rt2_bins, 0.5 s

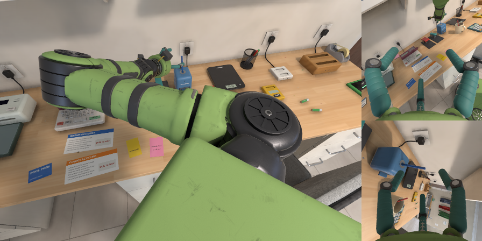R 455 -583 974, 7 -92 -39, 52 -30 80, 80. L 438 98 1129, 31 -92 -25, -93 -35 14, 102. Camera 89 -61 1416, 31 -49 -81, -85 -53 0

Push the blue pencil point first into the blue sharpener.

0 128 135 134 143 130 128 55 128 128 128 128 128 128 0
